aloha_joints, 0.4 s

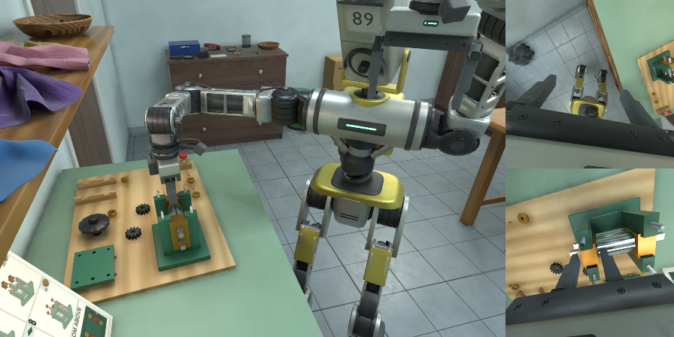R joints 81 82 -70 107 -88 101 72, 373 -413 961, -1 -1 -100, 73 68 -1, 36. L joints 160 4 -139 56 -17 110 -148, 392 94 1305, 0 0 -100, 0 -100 0, 110. Torso joints 367. Base. Camera 969 80 1486, -78 -35 -51, -40 91 0
[2.793, 0.069, -2.431, 0.972, -0.295, 1.926, -2.581, 1.00, 1.409, 1.433, -1.228, 1.874, -1.541, 1.761, 1.262, 0.33, 0.367, 0.000, 0.000, 0.000]

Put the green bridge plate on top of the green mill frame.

[2.793, 0.065, -2.438, 0.968, -0.290, 1.928, -2.585, 1.00, 1.572, 1.337, -1.246, 1.714, -1.545, 1.893, 0.938, 0.30, 0.366, 0.000, 0.000, 0.000]
